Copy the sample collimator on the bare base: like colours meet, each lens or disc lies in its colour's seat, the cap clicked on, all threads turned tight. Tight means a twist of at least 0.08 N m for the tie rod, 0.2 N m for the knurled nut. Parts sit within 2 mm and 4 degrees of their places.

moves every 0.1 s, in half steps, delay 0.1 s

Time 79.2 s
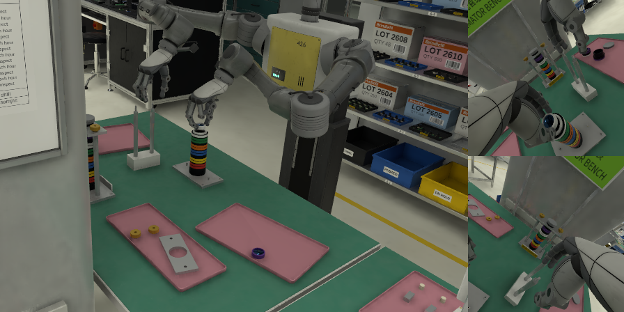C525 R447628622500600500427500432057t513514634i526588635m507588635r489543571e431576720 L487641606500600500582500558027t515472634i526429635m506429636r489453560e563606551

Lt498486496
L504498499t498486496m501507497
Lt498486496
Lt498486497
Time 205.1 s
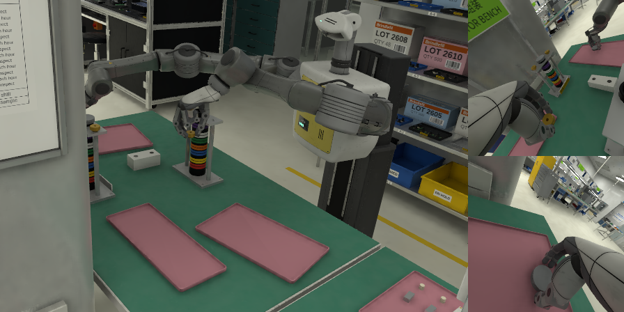C525 R368684656500600500400500507059t513514634i526588635m507589635r489543572e469615695 L484632568499600500597501523018t516467634i526432635m506433635r489453560e572586506

L549464591499462498500t500487496
L547476585501462497500t500487496
L540490573501462497500t500487496e451456569
L532498558501462497500t500487496e457460567
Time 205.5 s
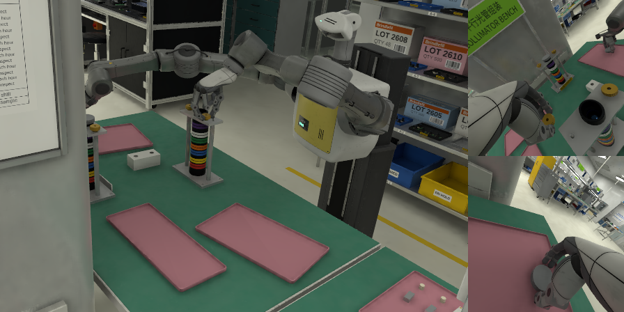C525 R368684656500600500400500507059t513514634i526588635m507589635r489543572e469615695 L493625586499600500588501548018t516467634i526432635m506433635r489453560e562575518

L524500542499468498500t500487496
L518500525499478498500t500487496
L511500511t500487496
Lt499487496
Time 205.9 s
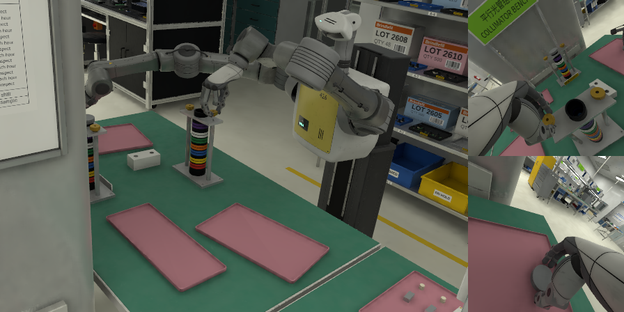C525 R368684656500600500400500507059t513514634i526588635m507589635r489543572e469615695 L498626594499600500576501565018t516467634i526432635m506433635r489453560e556568529

Lt499487496
L503498501500500500500t499487496
Lt499487496
Lt499487496
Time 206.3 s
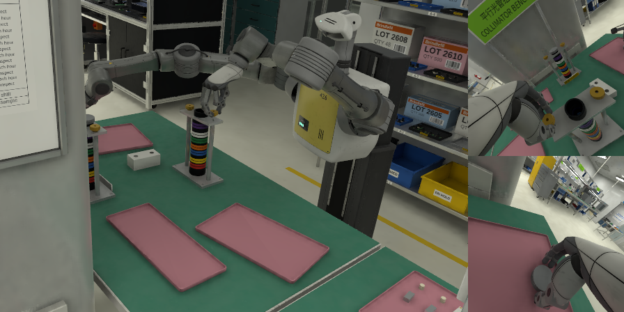C525 R368684656500600500400500507059t513514634i526588635m507589635r489543572e469615695 L498626594500600500576501565018t516467634i526432635m506433635r489453560e555567530

Lt499487496
Lt499487496
Lt499487496
Lt499487496
L504502499t499487496
L504510499t499487496
L502516499t499487496
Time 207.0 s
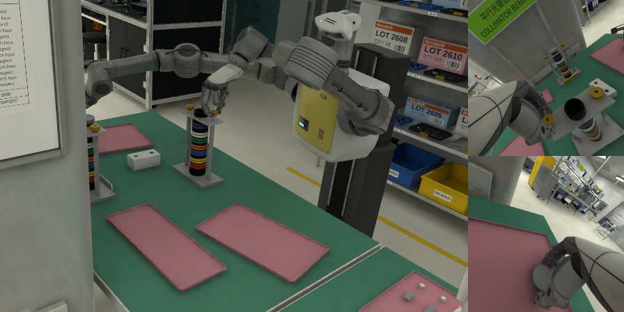C525 R368684656500600500400500507059t513514634i526588635m507589635r489543572e469615695 L498626594500600500576501565018t516467634i526432635m506433635r489453560e555568530

L502516499t499487496
L504514499t499487496
L504508499t499487496
L502504499t498487496
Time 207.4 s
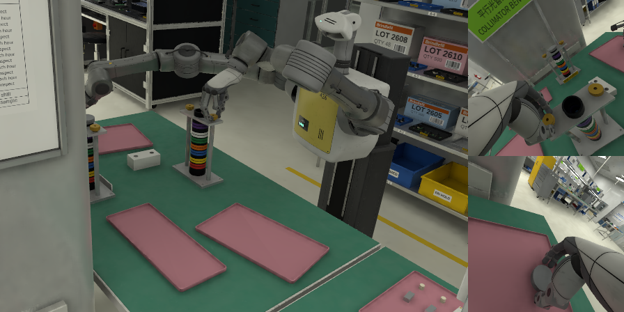C525 R368684656500600500400500507059t513514634i526588635m507589635r489543572e469615695 L498630594500600500576501565018t516467634i526432635m506433635r489453560e554569530

Lt498487497
Lt498487496m500506498
Lt498487496
Lt498487496
L504500499t498487496
Lt498487497
Lt499493498i499503499m500503499
L501498497t500500499i500501500m500501500
Lt500501500i500499500m500499500
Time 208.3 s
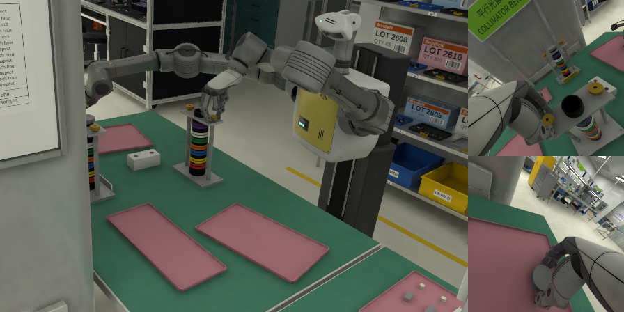C525 R368684656500600500400500507059t513514634i526588635m507589635r489543572e469615695 L497630594499600500576501565018t516467634i526432635m506433635r489453560e554570529

hold
Lt500499500i500498500m500498500
Lt500500499
L519498493t499504500i500495500m500495500
L548498484t499505500m500494500r500502505
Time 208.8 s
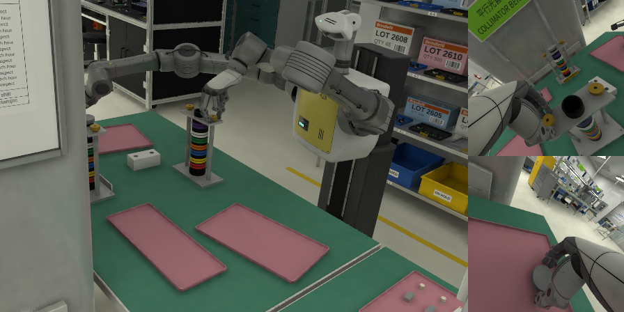C525 R368684656500600500400500507059t513514634i526588635m507589635r489543572e469615695 L497630594500600500576501565023t515470634i526430635m506431635r489453560e554570529

L537498503i500497500
L488498543t500501500i499501500r500501506
L444498551i499504499r500501506
L432500513i500509499r500501505
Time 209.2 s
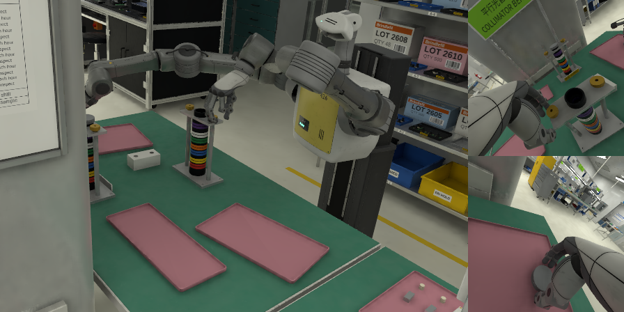C525 R369683655500600500400500507059t513514634i526588635m507589635r489543572e469615695 L501630595499600500576501565036t515474634i525417636m506425635r489455565e554569530

L463500463502500499500i500503500m501505499r500501504
L518498427
L562498443501500502500i500499500
L575500483e532486477
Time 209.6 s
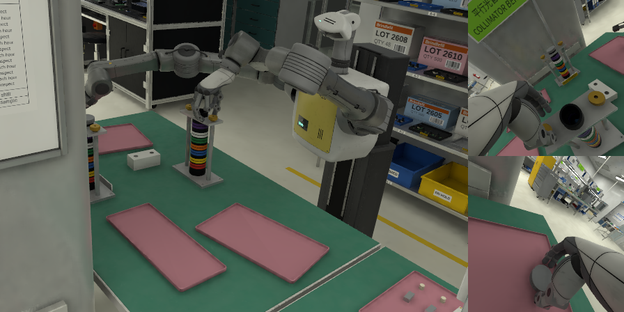C525 R368684657500600500400500507059t513514634i526588635m507588635r489543572e469614695 L494630592500600500576499565041t513483635i525426636m507425635r489456571e554571528

L542500538t501495500
L482498577t500499500
L441498560m500499500
L431500511i501508499
